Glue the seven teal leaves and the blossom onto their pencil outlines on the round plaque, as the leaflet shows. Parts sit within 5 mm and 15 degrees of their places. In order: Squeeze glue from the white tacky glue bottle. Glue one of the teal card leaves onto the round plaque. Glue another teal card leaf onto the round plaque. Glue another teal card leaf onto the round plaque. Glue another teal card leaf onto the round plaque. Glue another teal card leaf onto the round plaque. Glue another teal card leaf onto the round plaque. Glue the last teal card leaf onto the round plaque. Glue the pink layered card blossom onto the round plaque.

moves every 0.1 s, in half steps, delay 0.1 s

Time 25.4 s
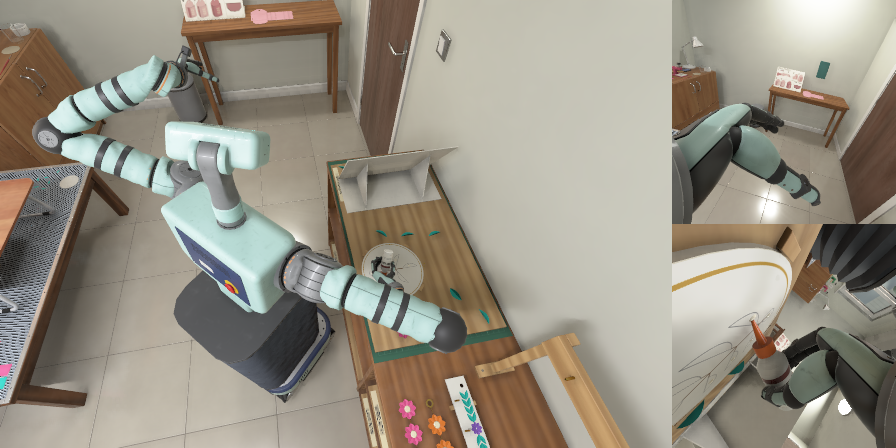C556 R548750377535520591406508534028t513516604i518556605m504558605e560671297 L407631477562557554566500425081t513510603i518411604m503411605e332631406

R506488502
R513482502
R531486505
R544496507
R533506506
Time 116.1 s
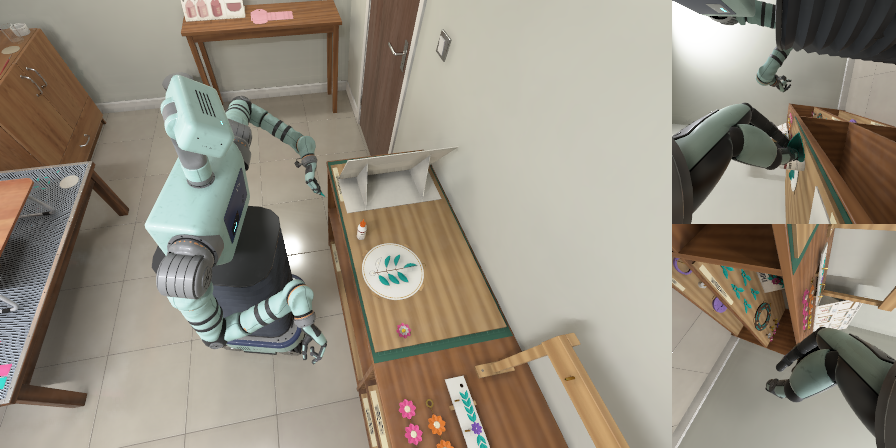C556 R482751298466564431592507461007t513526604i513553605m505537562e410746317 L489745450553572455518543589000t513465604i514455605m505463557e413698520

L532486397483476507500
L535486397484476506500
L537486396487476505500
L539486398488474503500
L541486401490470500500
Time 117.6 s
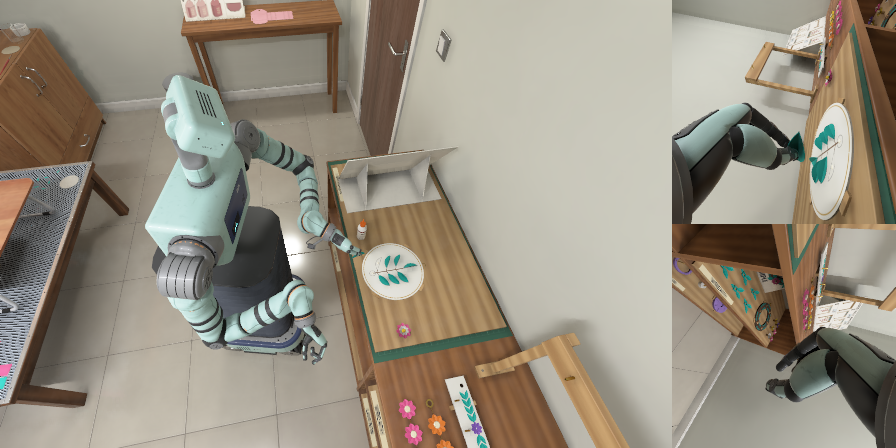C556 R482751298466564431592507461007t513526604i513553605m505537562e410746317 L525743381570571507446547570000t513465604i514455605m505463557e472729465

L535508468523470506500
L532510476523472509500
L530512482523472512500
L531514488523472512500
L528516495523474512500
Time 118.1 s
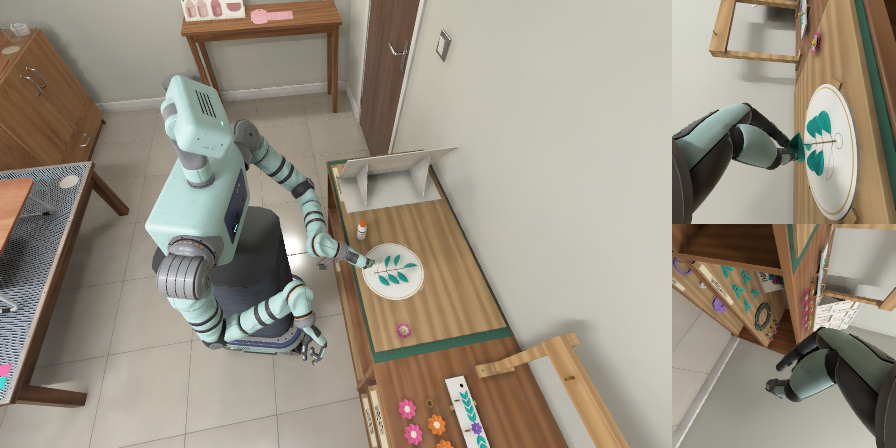C556 R482751297466564431592507461007t513526604i513553605m505537562e410746317 L535747375557572539424528559000t513465604i514455605m505463557e472730440

L528516503524476515500
L527520507523478516500e516472443
L525522513523478516500e527462453
L526522521522478518500e529458459
L523522524517480517500e524462466
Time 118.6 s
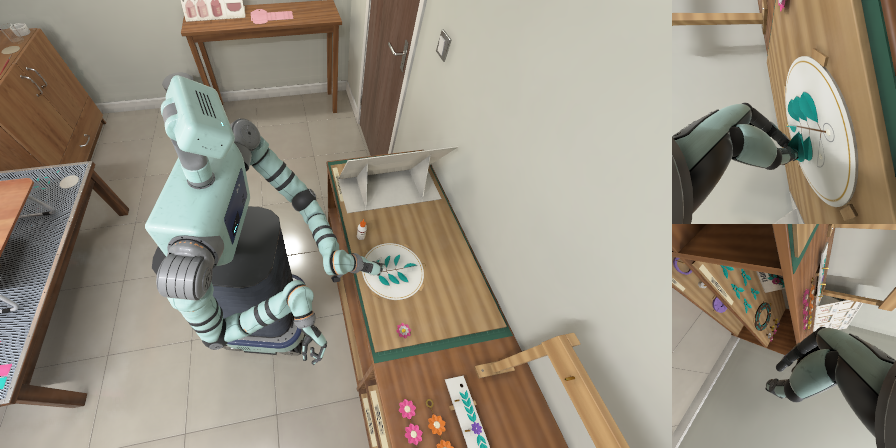C556 R482751297466564431592507461007t513526604i513553605m505537562e410746317 L541753377537568564411506545000t513465604i514455605m505463557e475724428

L513512517510488510500e515476479
hold
L498496503
hold
hold
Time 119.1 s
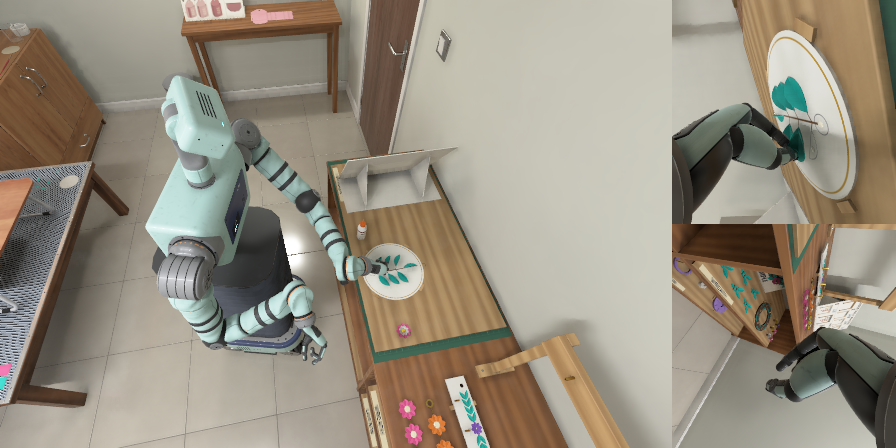C556 R482751297466564431592507461007t513526604i513553605m505537562e410746317 L544756381525564572407495537000t513465604i514455605m505463557e478719424

hold
hold
L498498503
hold
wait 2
L501508506499496502500
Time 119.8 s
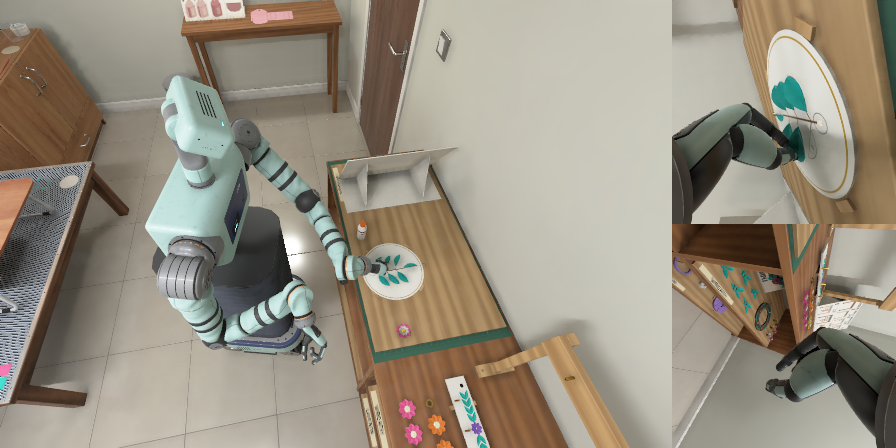C556 R482751297466564431592507461007t513526604i513553605m505537562e410746317 L544756381525564572407495537000t513465604i514455605m505463557e478719424

L503516507499494502500e506490492
L502514504e509486494
L500510503500498500500t501496499i501503499m500500499e506490495
Lt500499500i500501500e503494495
L498500503499498502500t500501500i500499500m500500501
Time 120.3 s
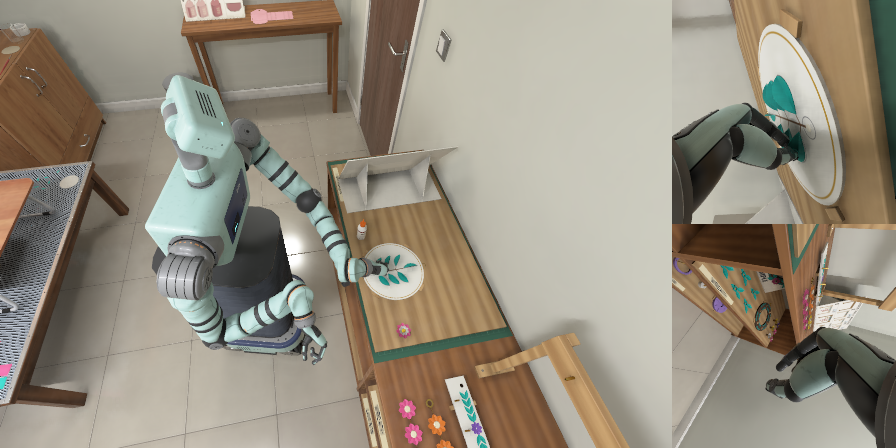C556 R482751297466564431592507461007t513526604i513553605m505537562e410746316 L545760382522564573406494533000t513465604i514455605m505463556e479717423

Lt500501500m500500501
Lt500502500i500498500
Lt500503500i499498500
Lt500507500i499494500
Lt500507500m500501503
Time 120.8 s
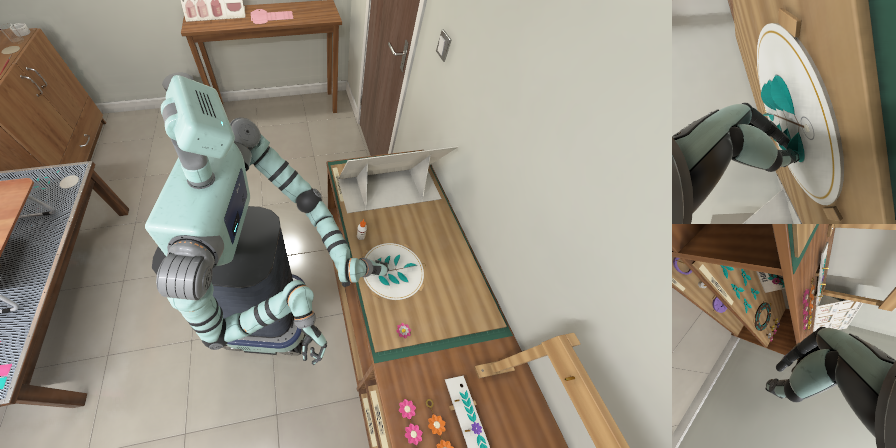C556 R482751297466564431592507461007t513526604i513553605m505537562e410746316 L545760382521565573406494533000t513469604i513452605m505463557e479717422

hold
Lm500501503
Lm500500502
Li500499500m500500502
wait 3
R538496512508498486500t500494500i500505500 L499474492e512486497
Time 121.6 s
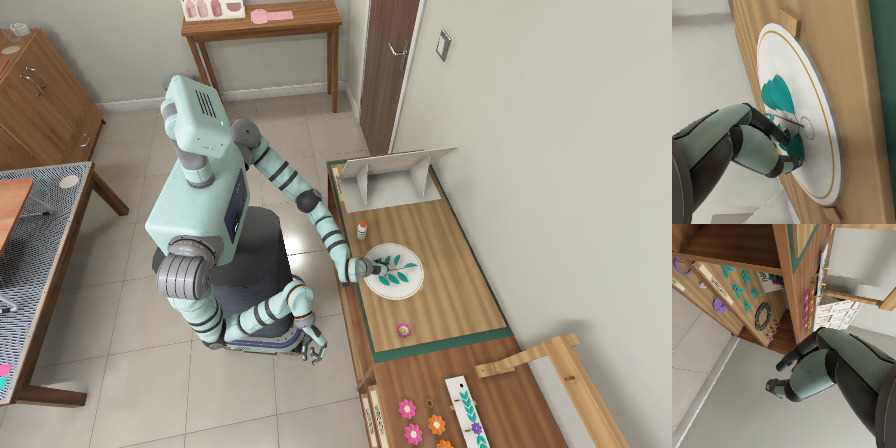C556 R482751297466564431592507461007t513526604i513553605m505537562e410746316 L545760382521565573406494533006t513474604i513447605m505464562e479717422

R576496520516498474500t500489500i500511500 L498450489e525476503
R588496519519498470500t500485500i500515500 L502438521501504498500e529490543
R584494516519500467500 L502430558501508496500e522510582
R576492515519502467500 L497424576501510496500e512516593
R567492513521504468500 L491420577501510496500e508512585
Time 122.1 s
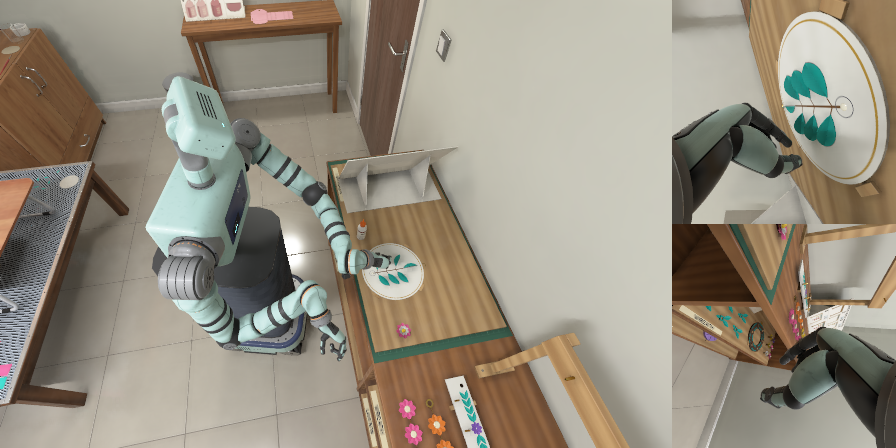C556 R503752302484580442592491461028t512511605i513568605m505537562e424745316 L545746388526565572407496537006t513474604i513447605m505464562e485717437

R559494510522504469500 L489418573501510496500e499512573
R555494510522506469500 L486420571502510497500
R552494510524506470500e525492493 L479424574503512495500
R549496511525506471500e524490480 L471434578503514495500
R543494511524508473500e522492484 L467450587503514495500
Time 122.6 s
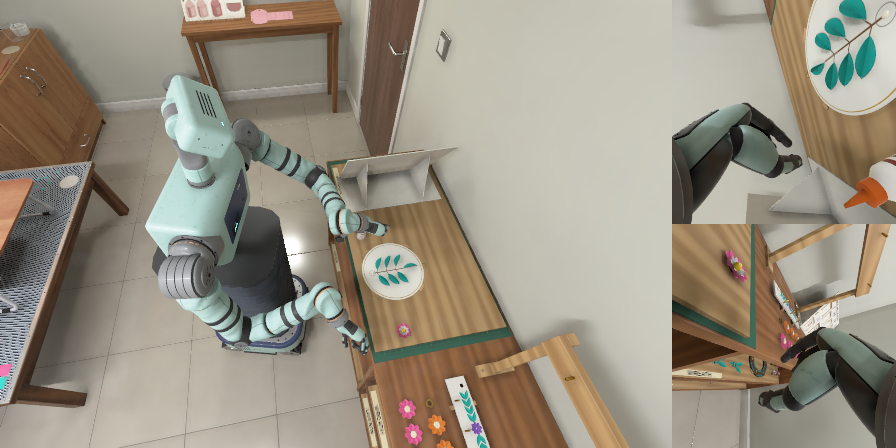C556 R518751305502591459585477453030t512510605i513569605m505537562e430744316 L542727405536564568412500547006t513474604i513447605m505464562e484719454

R539494511524510473500e518496496 L466464589503512495500
R535496510526510474500 L476480557
R535496510527508475500
R534498507529508477500
R531498505529508477500e509496494 L500498497502500501500
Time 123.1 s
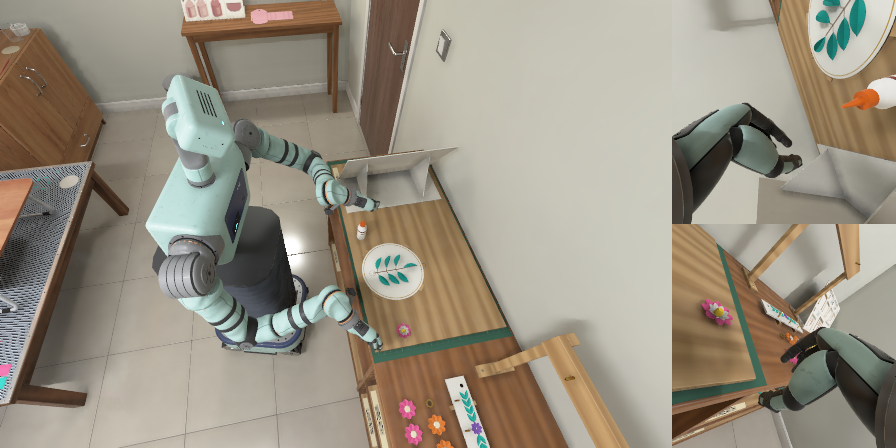C556 R531751309524596483573471438030t512510605i513569605m505537562e435742316 L536719422544562565417501555006t513474604i513447605m505464562e480719471

R527498507528508478500e507492483
R526498509528508478500e506494485 L496496502
R526498509528508478500e505498493
R524498507530506479500
R524500507530506479500
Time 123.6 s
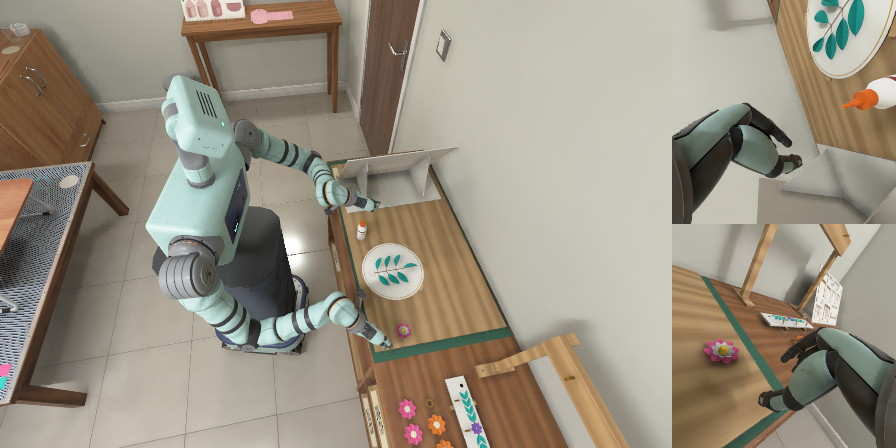C556 R539751311541591504563475426030t512510605i513569605m505537562e437741314 L536719421544561566417501555006t513474604i513447605m505464562e480719471

R524502507530506479500
R523500506530504479500
R523500506532504479500
R521504508532502479500
R521504508530502479500
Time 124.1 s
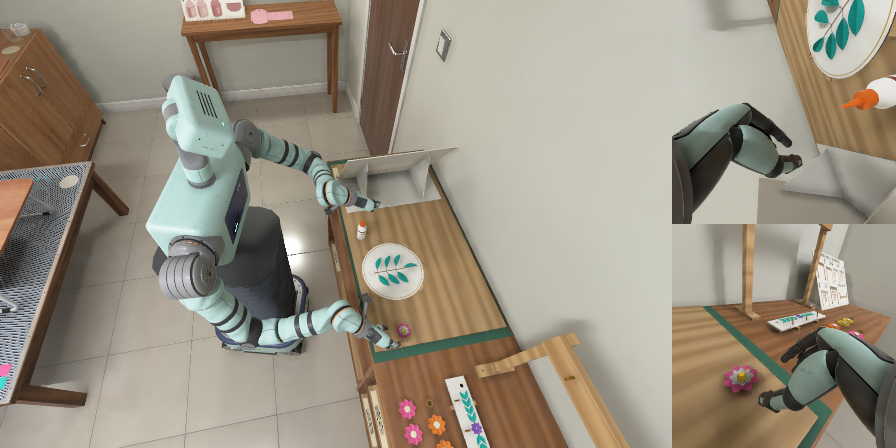C556 R548752314559575529555489417030t512510605i513569605m505537562e437742315 L536719421544561566417501555006t513474604i513447605m505464562e480719471

R521504505530502479500
R521504505528502481500
R512502504518500488500
R502498501
hold
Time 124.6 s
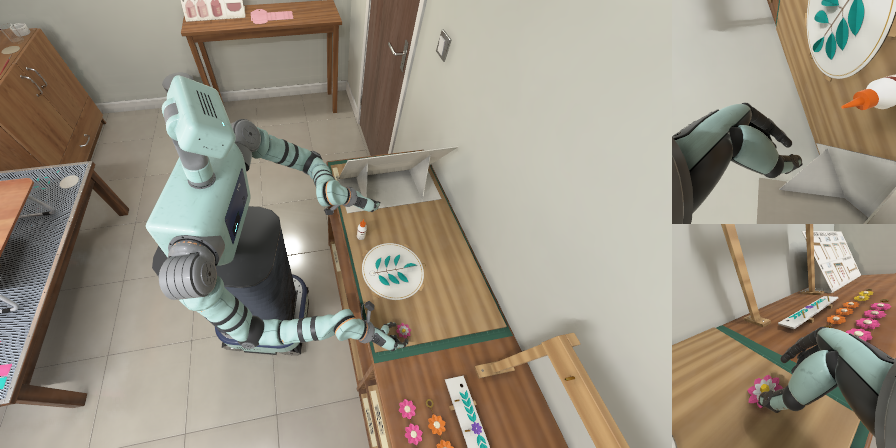C556 R553753316569557544553500415030t512510605i513569605m505537562e437742316 L536719421544561566417501555006t513474604i513447605m505464562e480719471

hold
hold
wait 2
R498496503
Re501498496
R497496500
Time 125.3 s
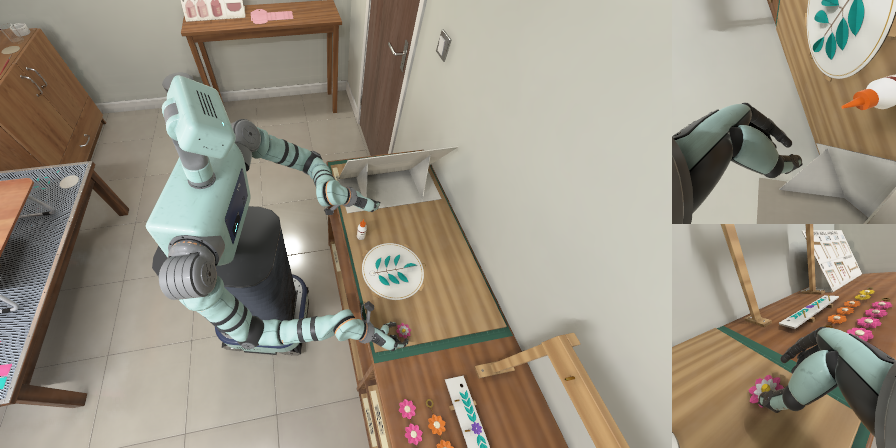C556 R553753316569557544553500415030t512510605i513569605m505537562e437742315 L536719421544561566417501555006t513474604i513447605m505464562e480719471

hold
hold
R506512509500506500500e508498506
R513528517500510500500e516496512
R516530516500510500500e518496513
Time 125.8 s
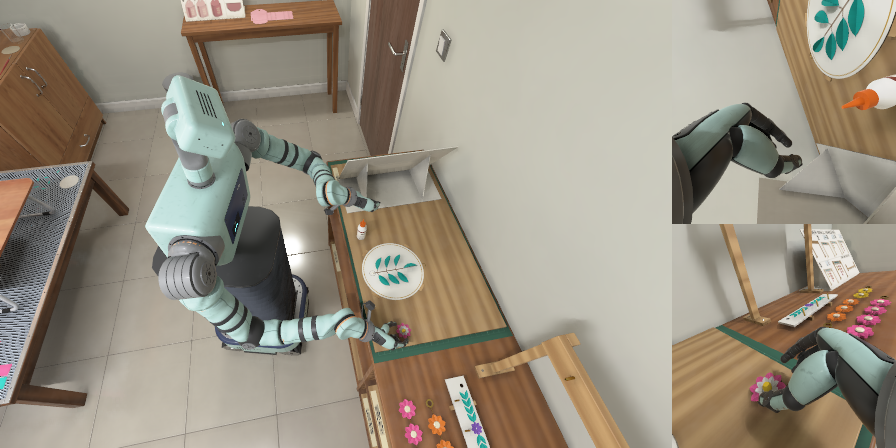C556 R555756318571557541550500413030t512510605i513569605m505537562e438741316 L536719421544561566417501555006t513474604i513447605m505464562e480719471

R513526512500510500500e517496510
R510518510500508500500e515496506
R505510506e513496502
R502504504500502500500e509498501
Re504498501
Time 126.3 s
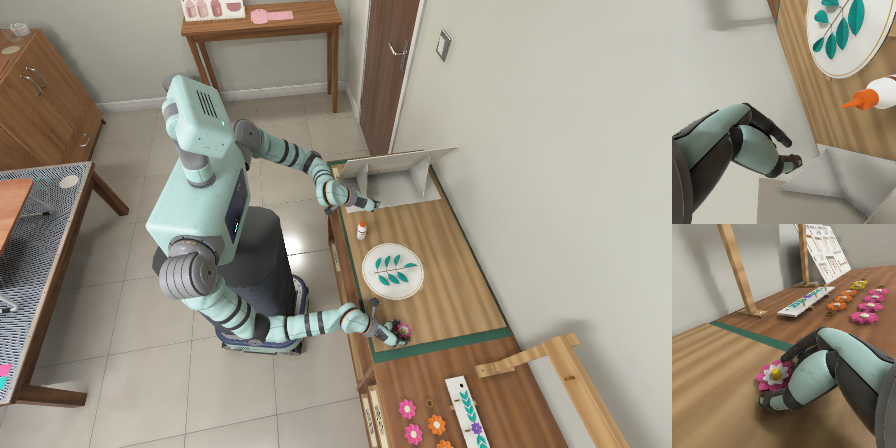C556 R558762320573557537545500411031t513510605i513569605m505537562e441741318 L536719421544561566417501555006t513474604i513447605m505464562e480719471

hold
Rt500503500i500497500
Rt500506500i500495500
Ri500495500
Rt500505500i500495500
Rt500501500i500498500
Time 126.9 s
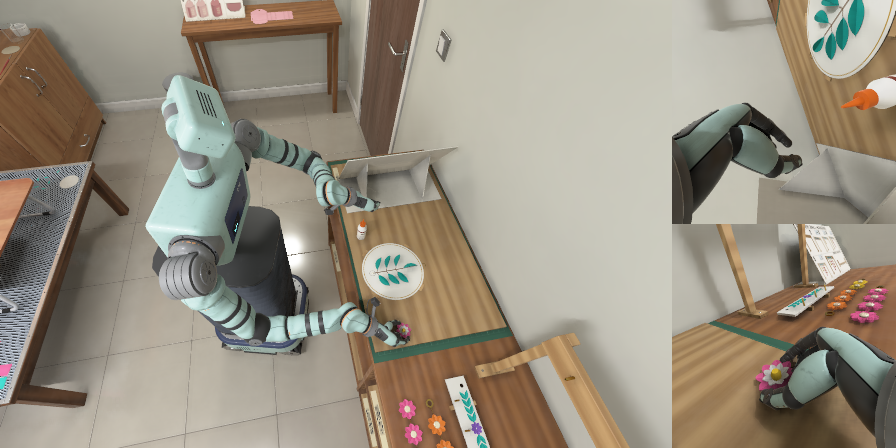C556 R558762320573557537545500411025t513513605i513566605m505537562e441740318 L536719421544561566417501555006t513474604i513447605m505464562e480719471

Rm500500499
hold
Rm500500498
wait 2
R493480510e500498493
R486466527e497498488
R475466556500498500500e490502493
R465474580500494500500e486506502
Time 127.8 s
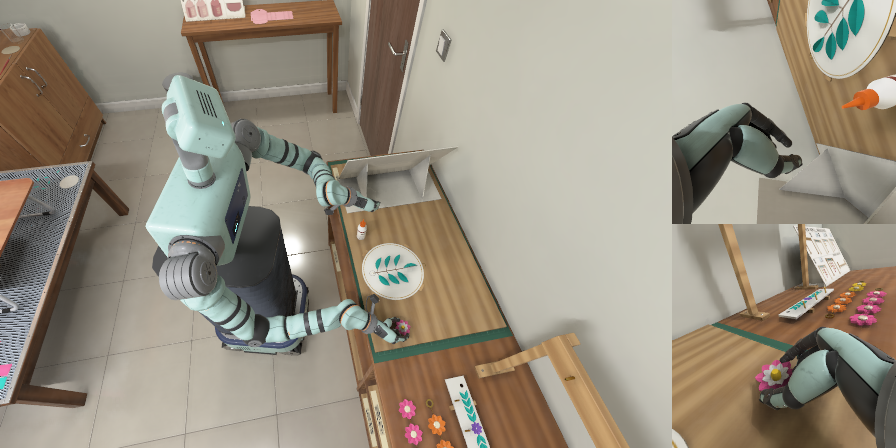C556 R556757324573557537545500411026t513512605i513565606m505537560e440741316 L536719421544561566417501555006t513474604i513447605m505464562e480719471

R458482593500494500500e489506502
R457488597502494501500e492504504
R460494597502492501500e496504509
R462498598500492500500e494506525
R462500598500494500500e490508545
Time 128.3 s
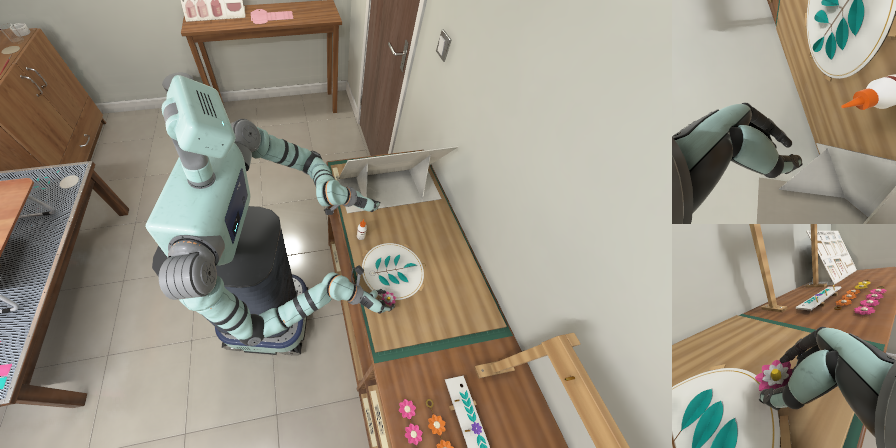C556 R545754350571557541550500413026t513512605i513565606m505537560e437743320 L536719422544561566417501555006t513474604i513447605m505464562e480719471

R463502596500496500500e488508555
R469504581e491506547
R477506560500498500500
R486502530
R494498508500498500500
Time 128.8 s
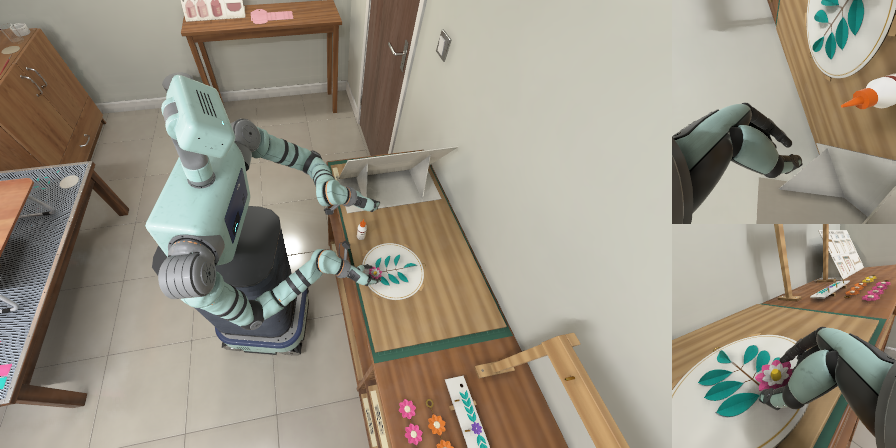C556 R537756371570557542552500414026t513512605i513565606m505537560e434744331 L536719422544561566417501555006t513474604i513447605m505464562e480719471

hold
hold
hold
hold
R496510502
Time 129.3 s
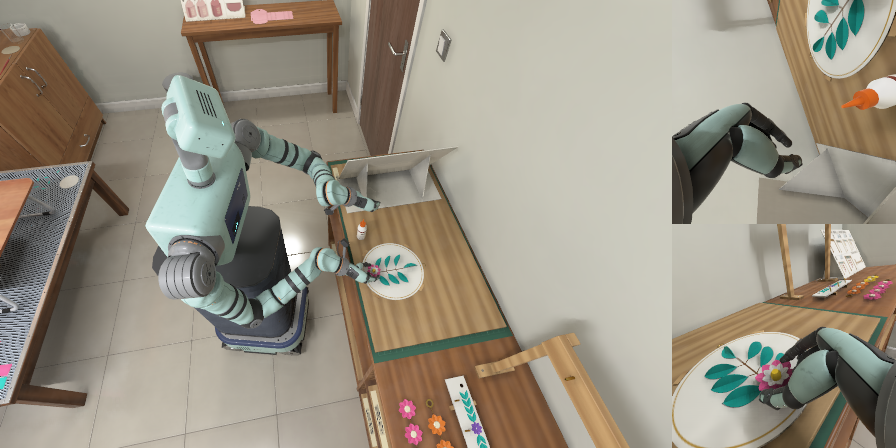C556 R537756372570558543552500415026t513512605i513565606m505537560e434744331 L536719422544561566417501555006t513474604i513447605m505464562e480719471

R496522502502500501500
R496520502
R497514500i500499500
Rt500501500
Rt500499500i500501500
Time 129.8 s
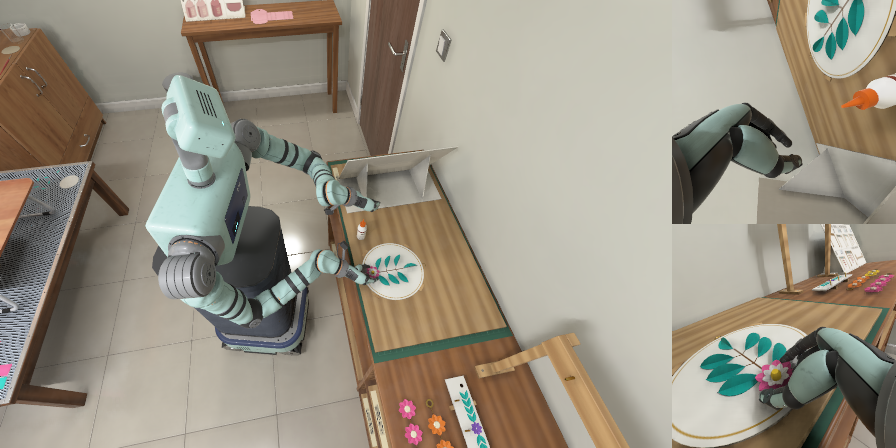C556 R536761372569558543552501415026t513512605i513565606m505537560e433744331 L536719422544561566417501555006t513474604i513447605m505464562e480719471

Rt500498500i500502500
R498498499t500498500i500503500
Rt500497500i500503500
Rt500495500i500507500
Rt500495500m500500501
Ri499506500m500500502
hold
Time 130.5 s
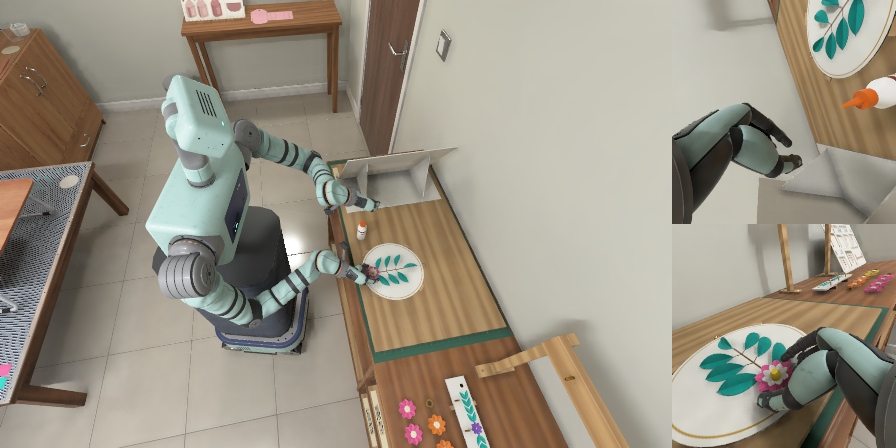C556 R536761372569558543552501415034t513507605i513571606m505537560e433744331 L536719422544561566417501555006t513474604i513447605m505464562e480719471

Ri499503499
Rt500501500i500501500
Rt500502500i500499500m500500499
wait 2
R490474493m500500499
R479450485
R469434468503502500500t500501500i500499500m500500499e478506486
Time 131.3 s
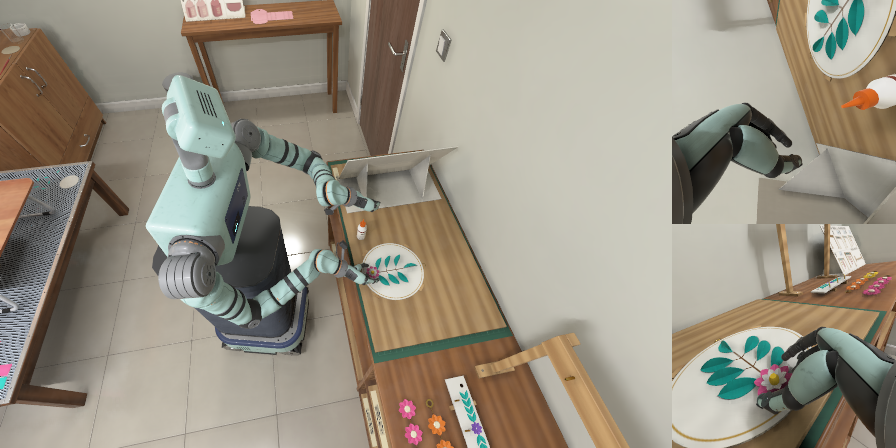C556 R534756370569558543552501415035t513508605i513573606m505537560e431745330 L537719422544561566417501555006t513474604i513447605m505464562e480719471

R459424454503504500500t500499500m500500502e481504472
R449422451502506504500t500501500i500499500m500500501e484502471
R445424456501508508500t500499500m500500502e490500480
R458434465500508510500e503498495
R474446474500506510500e517496500
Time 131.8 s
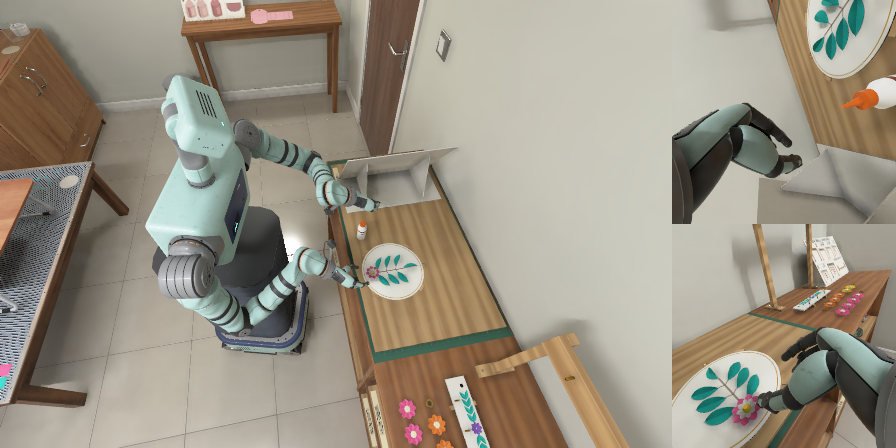C556 R523738359569560541548505412034t513508605i513572606m505537562e427746325 L536719421544561566417501555006t513474604i513447605m505464562e480719471

R488468486500504507500e517496500
Re512498501
hold
hold
hold
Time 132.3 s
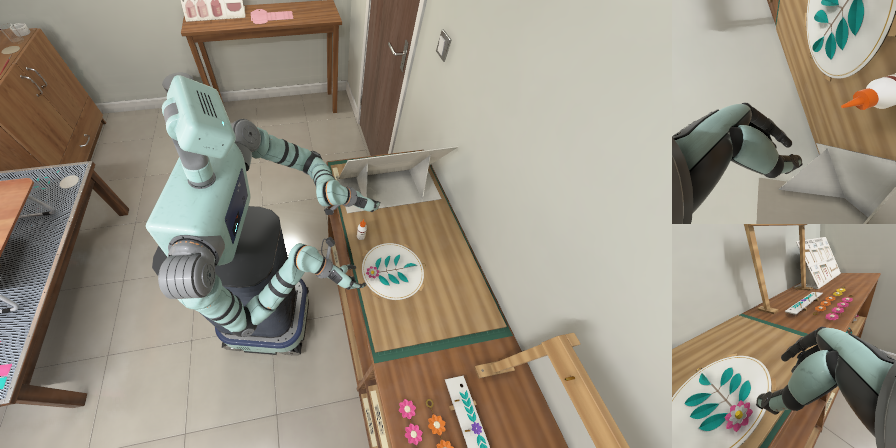C556 R521733357567563539546507411035t513507605i513572606m505537562e429745325 L536719422544561566417501555006t513474604i513447605m505464562e480719471

hold
hold
hold
hold
hold
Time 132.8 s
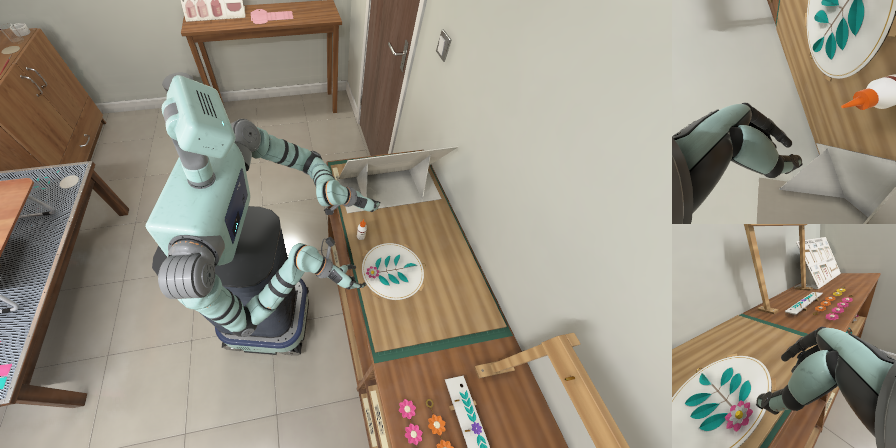C556 R521733357567563539546507411035t513507605i513572606m505537562e429745325 L536719422544561566417501555006t513474604i513447605m505464562e480719471

hold
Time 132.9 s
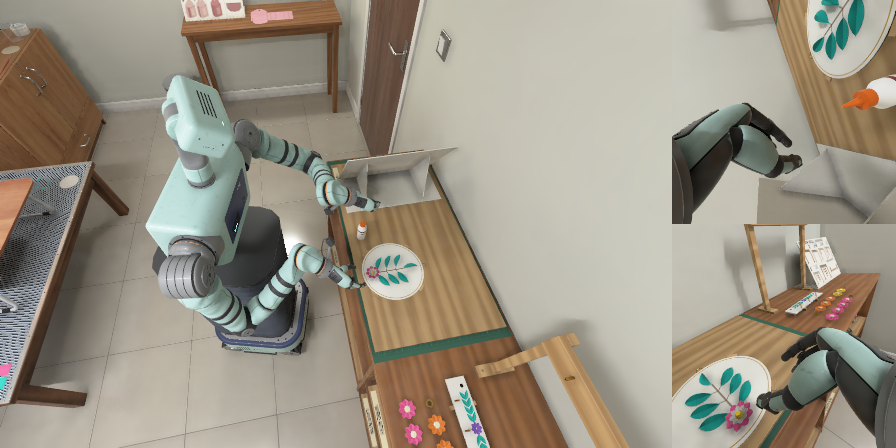C556 R521733357567563539546507411035t513507605i513572606m505537562e429745325 L536719422544561566417501555006t513474604i513447605m505464562e480719471

hold
hold
hold
hold
hold
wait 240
done
